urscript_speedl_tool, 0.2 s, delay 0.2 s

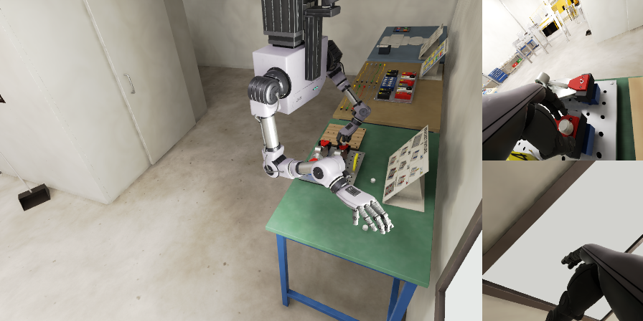R 316 747 591, 23 84 -49, 55 -53 -65, 96, tips 15 -12 123, 26 105 124, 5 106 125, -16 106 122, -40 102 103. L 518 1050 1488, 1 100 1, 96 -1 26, 38, tips 15 -20 124, 23 -73 125, 5 -74 125, -11 -41 65, -27 -38 59. Base. Camera 1152, -8 60 80, 99 13 0

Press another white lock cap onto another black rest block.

speedl(in_tool([0.000, 0.000, 0.000, 0.00, 0.00, 0.00]), a=5) # right
rq_move(0) # right
set_thumb([0.000, 0.000, 0.000]) # right
set_index([0.000, 0.000, 0.000]) # right
set_middle([0.000, 0.000, 0.000]) # right
set_ring([0.000, 0.000, 0.000]) # right
set_little([0.000, 0.000, 0.000]) # right
speedl(in_tool([-0.007, 0.003, -0.073, 0.00, 0.00, -0.02]), a=5) # left
rq_move(155) # left
set_thumb([0.000, 0.000, 0.000]) # left
set_index([0.000, 0.000, 0.000]) # left
set_middle([0.000, 0.000, 0.000]) # left
set_ring([0.000, 0.000, 0.000]) # left
set_little([0.000, 0.000, 0.000]) # left
set_base([0.000, 0.000, 0.00])
